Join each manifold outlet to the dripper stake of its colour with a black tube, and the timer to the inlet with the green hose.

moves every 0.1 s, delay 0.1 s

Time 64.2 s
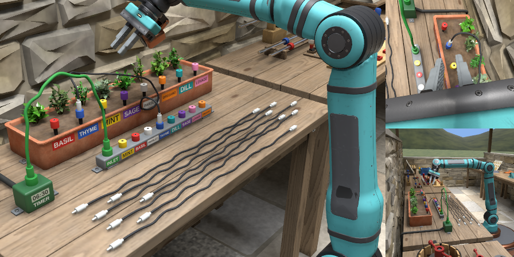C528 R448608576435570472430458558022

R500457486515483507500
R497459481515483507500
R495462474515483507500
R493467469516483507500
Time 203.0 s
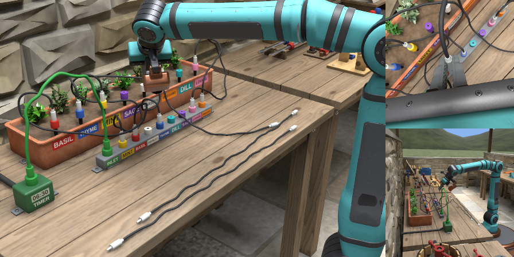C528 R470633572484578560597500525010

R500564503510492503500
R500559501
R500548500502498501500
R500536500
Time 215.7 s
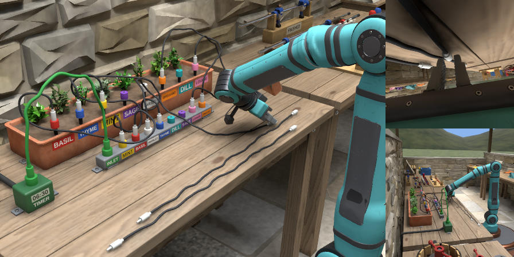C528 R568683605565567536450501587016

hold
hold
hold
R499500501500500500484
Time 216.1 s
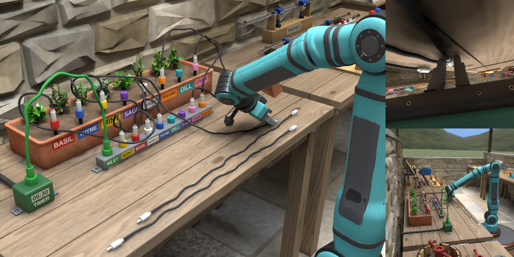C528 R568683605564567537450501586016

hold
hold
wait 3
R499490500
R500477500500501501500
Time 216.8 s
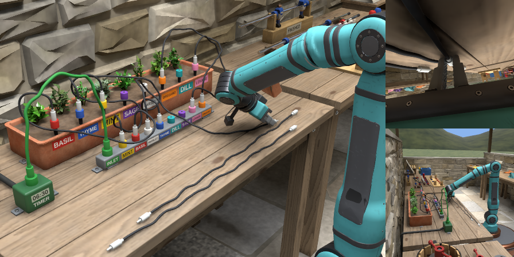C528 R568683605564567537450501586012

R500461500498503503500
R500450500497505506500
R499442501495508509500
R499438501494510513500
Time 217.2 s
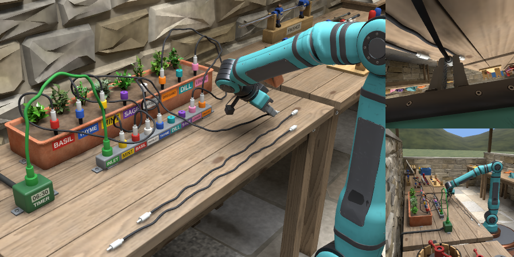C528 R568670605562571533453500588012

R499436501493511515500
R500436501493512516500
R499436501494512516500
R498436501494513516500
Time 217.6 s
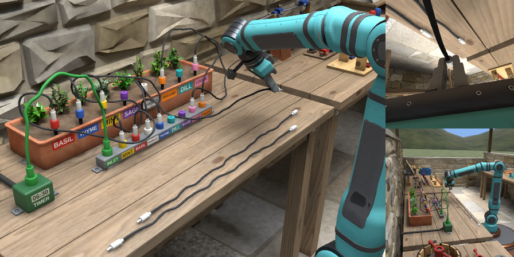C528 R568648605552583519465500594012

R494435501495513517500
R488436502495513517500
R476440504496513518500
R465446505497513518500
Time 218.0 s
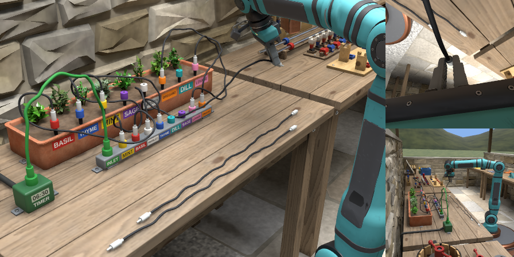C528 R566626605536593508479500598012

R450458507497513519500
R440469508498513519500
R432483510499513520500
R429492510500514520500
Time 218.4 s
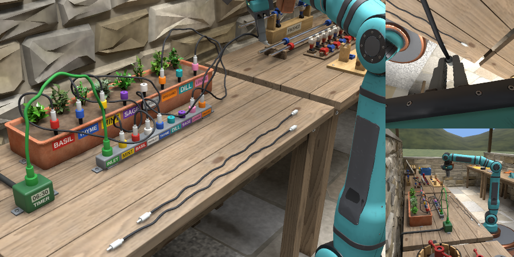C528 R550611608516599501494500600012

R428499510500514520500
R427501510501514520500
R427503510502514520500
R426502510503514520500
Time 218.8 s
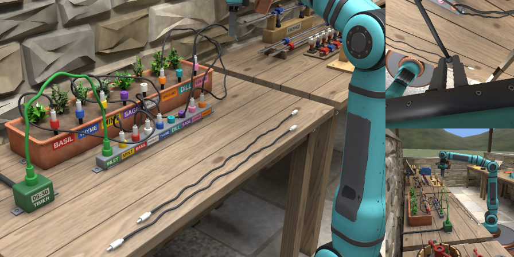C528 R526609611493600501511500599012

R426502510504514520500
R426503511505514520500
R427503510506514520500
R427503510507513520500
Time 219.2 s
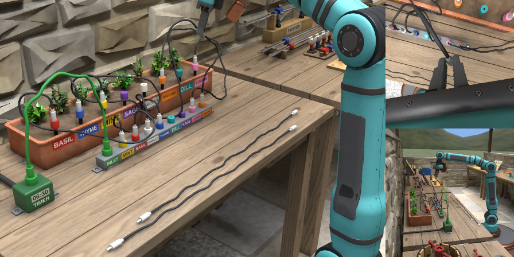C528 R502609614472596508527500596012

R428508510507513520500
R429514510508514519500
R434526509508514518500
R442536507509513517500
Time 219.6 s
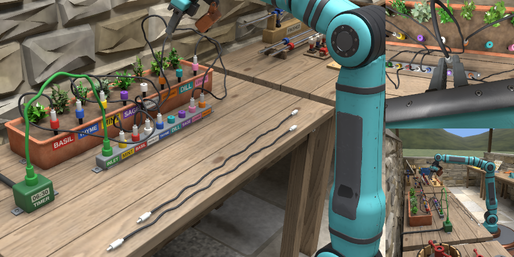C528 R478611617454586522542500591012

R456550505509512516500
R469558503509511514500
R483560502506508510500
R492557501504505506500
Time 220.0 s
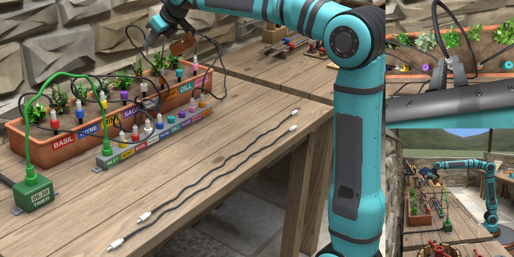C528 R463627619443574537554500584012

R498548501
R499537500
R500523500
hold
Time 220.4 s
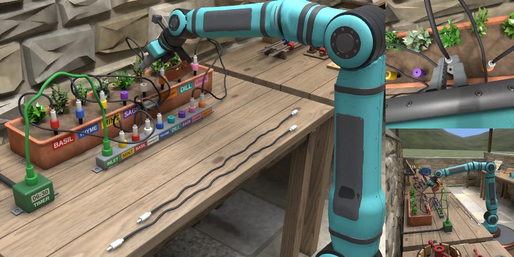C528 R462642619442571540557500582012

hold
R499501500
hold
R499502500
R498505497499500499500
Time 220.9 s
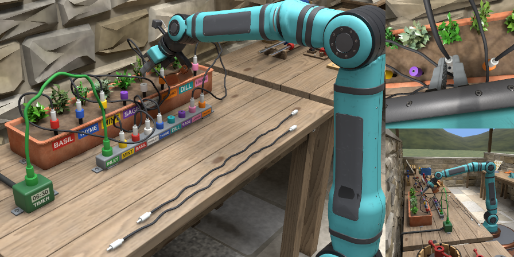C528 R462643619442571540557500582012

R498508494
R498510493
R498511495499499499500
R499510498
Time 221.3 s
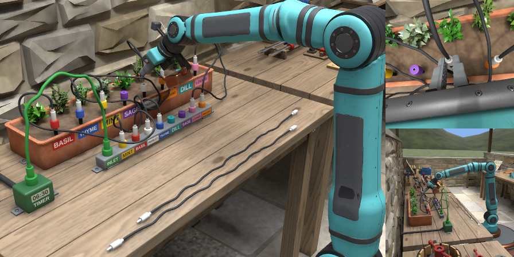C528 R462645617443572540557500582012

R499509500
R499508501
R498510501
R498514501499500499500
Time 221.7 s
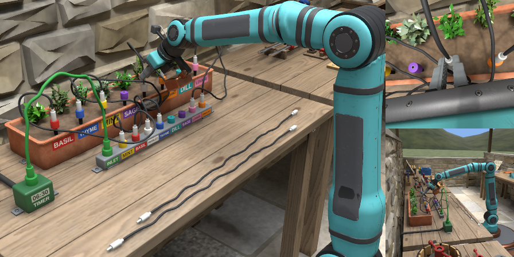C528 R462648617443572539556500583012

R497518502498500498500
R496521502497500497500
R495525503496500496500
R495524503497500496500
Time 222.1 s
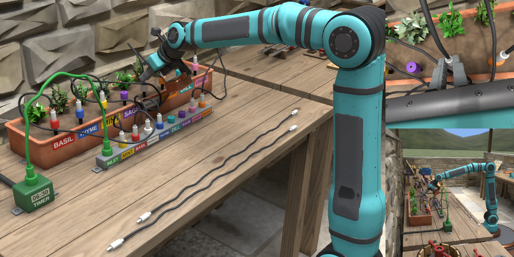C528 R462650617443573539556500583013

R495526503497500495500
hold
R495524503
R497513501498500499500
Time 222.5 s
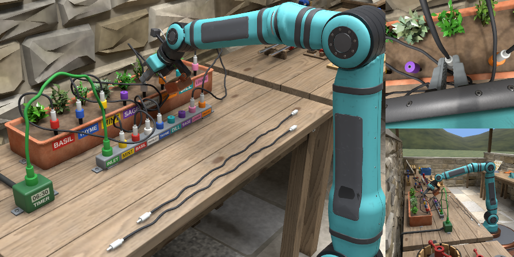C528 R462650617444573539557500582013

R499503500500500501500
R499500500500500502500
R499499500
R499498500
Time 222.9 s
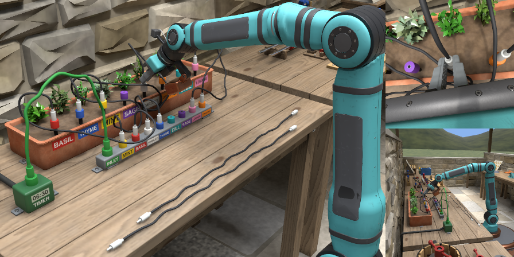C528 R462650617443572539557500582012

hold
hold
R499498500500500501510
hold
hold
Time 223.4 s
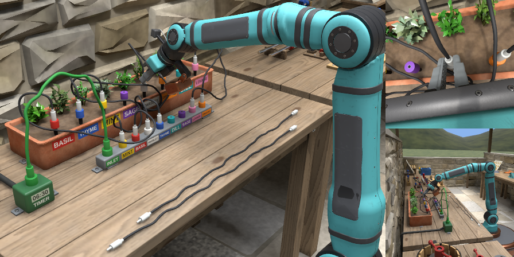C528 R462650617443572539557501582022

R499501500
R503497498
R510488493
R520475487500499499500
R529464481499498498500
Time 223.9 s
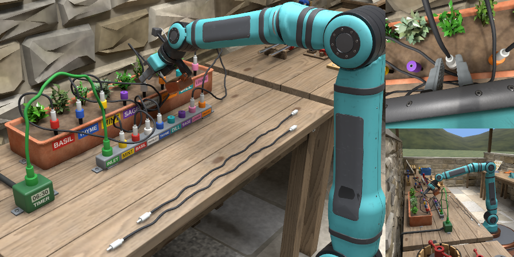C528 R464647615442572539557501582022

R534457479498495496500
R536453480495491492500
R536451484494487489500
R536449488492485486500
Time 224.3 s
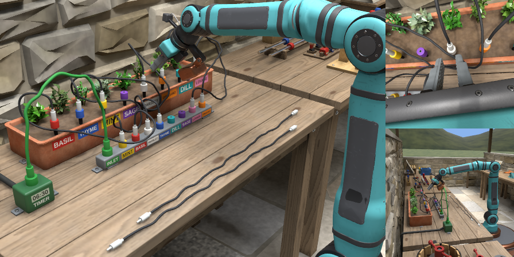C528 R475633608444576533551500586022

R537449494493484484500
R538450500493484483500
R542456506494483483500
R549465510494483483500
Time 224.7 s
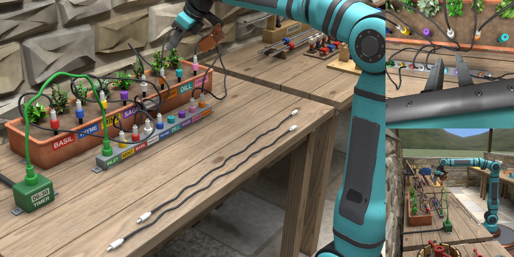C528 R488615606454587517534500594022

R556475512495483483500
R560484513496483483500
R562491513497483482500
R563496513498483482500
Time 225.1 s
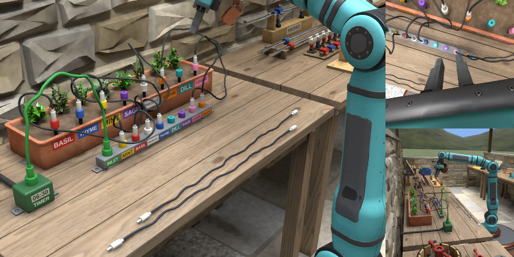C528 R507606609469595505515500599022

R564499514499483482500
R563501514500483482500
R563501514500484482500
R563502513501484481500
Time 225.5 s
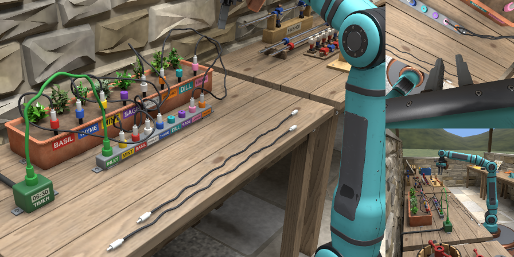C528 R529605613489599500495500600022

R564503513502484481500
R564504513503483482500
R563508513504483482500
R562514513505483482500
